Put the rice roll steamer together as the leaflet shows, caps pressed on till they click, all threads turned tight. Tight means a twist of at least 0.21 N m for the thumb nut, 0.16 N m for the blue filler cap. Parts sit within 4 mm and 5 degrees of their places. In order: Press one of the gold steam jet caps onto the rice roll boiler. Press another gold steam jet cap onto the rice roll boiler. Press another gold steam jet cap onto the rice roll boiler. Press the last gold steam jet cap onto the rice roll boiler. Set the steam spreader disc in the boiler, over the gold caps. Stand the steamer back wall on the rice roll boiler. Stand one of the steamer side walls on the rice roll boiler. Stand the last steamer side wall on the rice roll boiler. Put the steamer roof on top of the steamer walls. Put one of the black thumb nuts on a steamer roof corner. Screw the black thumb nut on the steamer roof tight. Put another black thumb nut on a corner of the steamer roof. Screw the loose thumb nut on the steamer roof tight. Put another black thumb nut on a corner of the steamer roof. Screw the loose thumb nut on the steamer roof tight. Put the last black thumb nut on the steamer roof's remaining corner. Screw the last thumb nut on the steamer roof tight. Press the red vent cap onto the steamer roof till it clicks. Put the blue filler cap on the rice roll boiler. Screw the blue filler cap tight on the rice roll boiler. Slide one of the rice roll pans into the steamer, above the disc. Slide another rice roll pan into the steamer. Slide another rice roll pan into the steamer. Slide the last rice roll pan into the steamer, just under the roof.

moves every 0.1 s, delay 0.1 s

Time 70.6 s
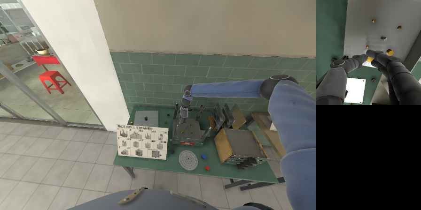C546 R557710401500600500508500400002t500486675i515503676m485518678e633571345

Rt500512494i500500501m500480491
R499499499t500509496i500503502m500482493
Ri500503501
hold
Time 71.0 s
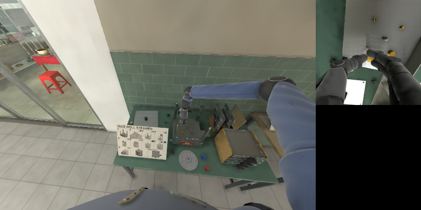C546 R557712401500600500509500400003t500486676i515504677m485518678e633573345

hold
R505502503
R511506506
R512510506
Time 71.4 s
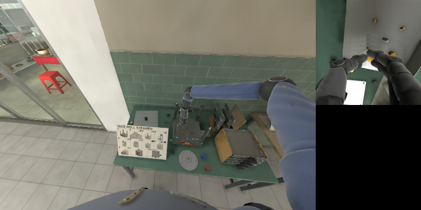C546 R558713402500600500509500400003t500486676i515504676m485518678e633573345

R508510504
R504508502
R501505500
R499503498
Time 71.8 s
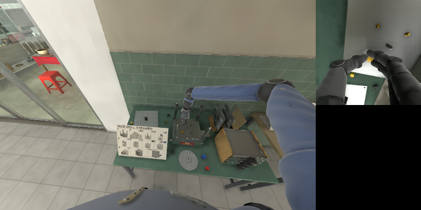C546 R562718404500600500509500400003t500486676i515504676m485518678e634576344

R499503498
hold
hold
R499498500
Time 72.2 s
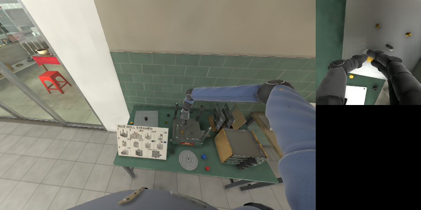C546 R562719403500600500509500400003t500486676i515504676m485518678e634577344

hold
hold
hold
R499500499
R499503499
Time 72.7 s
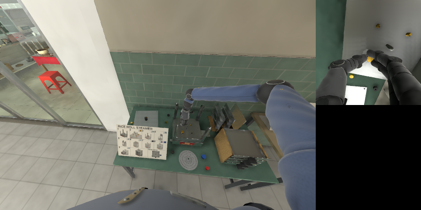C546 R562719404500600500509500400003t500486676i515504676m485518678e633577344

R499505499
R499506500
R499506499t500511496m500481492
R499507499t500512494i500501501m500479491
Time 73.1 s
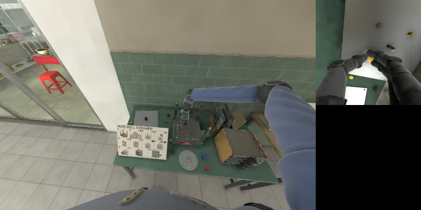C546 R562721404500600500509500400003t500486675i515504676m485518678e633578344

Rt500514493i500500501m500479491
Rt500515493i500492496m500484495
R499506499
hold
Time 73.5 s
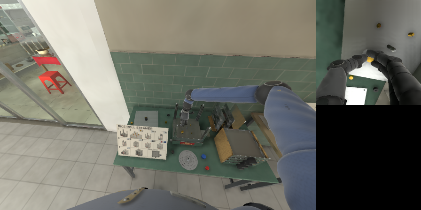C545 R562721404499600500509500400002t500486675i515503676m485518677e633579345

R499505498t500511495i500497498m500487496
R499501498t500503499i500499500m500495499
R499497499t500499500i500502501m500501500
R499497499t500498500i500503501m500501500
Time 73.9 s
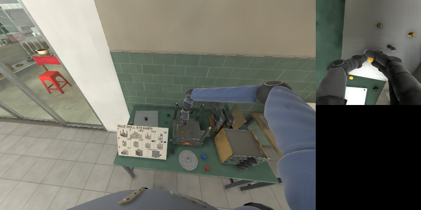C546 R562721404499600500509500400002t500486675i515501675m485519678e633579345

Rt500497500i500504500m500502500
Rt500496500i500505500m500503500
Rt500490501i500521502m500509500
Ri500527503m500510500
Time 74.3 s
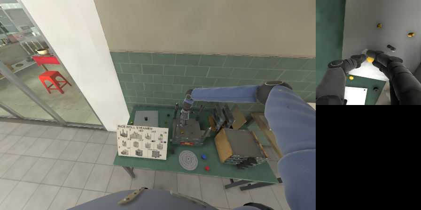C546 R562721404500600500509500400009t500482675i515504674m485523678e633578344

Rt500493501i500528503m500506500
Ri500513502m500499500
Ri500500501m500495500
R500494499t500501500i500497500m500499500
